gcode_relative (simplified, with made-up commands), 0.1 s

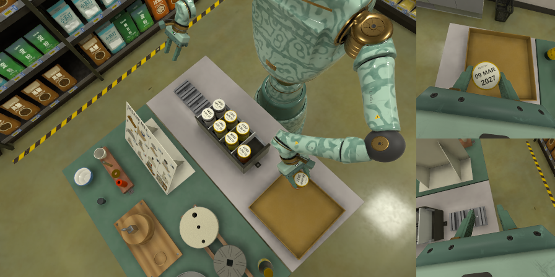R 410 -366 217, 64 0 -77, 1 -100 0, 50. L 378 411 138, 5 62 -78, 100 -9 0, 55. Base. Camera 656 395 1173, -11 -33 -94, -76 64 -13

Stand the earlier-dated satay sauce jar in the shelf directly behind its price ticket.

T2 G91 G1 X0.7 Y-5.1 Z7.4 A-0.2 B-0.1 C-4.1 S47.5
